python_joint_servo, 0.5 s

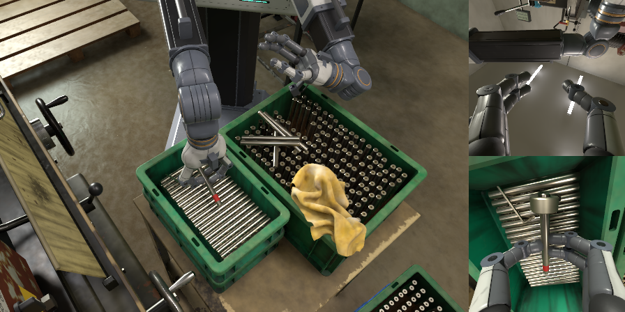R joints -20 87 262 0 -85 -109, 698 69 894, 3 2 -100, -63 78 -1, 5, tips 0 -13 130, 12 9 129, -12 9 130. L joints 29 67 60 -66 111 -18, 501 182 1105, 26 -83 49, 95 32 5, 50, tips 0 34 146, 12 -33 147, -12 -33 147. Torso joints 659. Camera 1119 163 1617, -56 -5 -82, -12 99 3
right.servo_j([-0.351, 1.527, 0.262, 0.006, -1.492, -1.902])
right.gripper.move(0.005)
right.move_thumb(0.000, -0.013, 0.130)
right.move_index(0.012, 0.009, 0.129)
right.move_middle(-0.012, 0.009, 0.130)
left.servo_j([0.506, 1.178, 0.060, -1.145, 1.931, -0.315])
left.gripper.move(0.050)
left.move_thumb(0.000, 0.034, 0.146)
left.move_index(0.012, -0.033, 0.147)
left.move_middle(-0.012, -0.033, 0.147)
torso.move(0.659)

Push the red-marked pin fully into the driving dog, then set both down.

right.servo_j([-0.329, 1.494, 0.271, 0.006, -1.469, -1.925])
right.gripper.move(0.000)
right.move_thumb(0.000, 0.003, 0.120)
right.move_index(0.012, -0.003, 0.121)
right.move_middle(-0.012, -0.009, 0.116)
left.move_middle(-0.012, -0.034, 0.147)
